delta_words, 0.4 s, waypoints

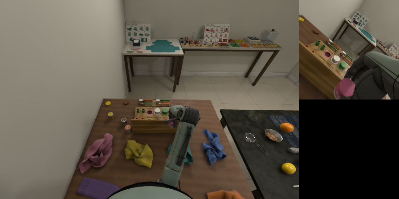R 148 670 495, 2 100 6, -8 -5 100, 39, tips 19 25 149, 31 84 150, 7 83 149, -13 51 67. Base. Head 0 44. Camera 889, 0 70 72, 100 0 0

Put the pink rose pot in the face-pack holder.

R left 38 up 4 away 84 tipaway 5 cw 8 close 15t503528493i498483496m501490497r500500500 B500500500
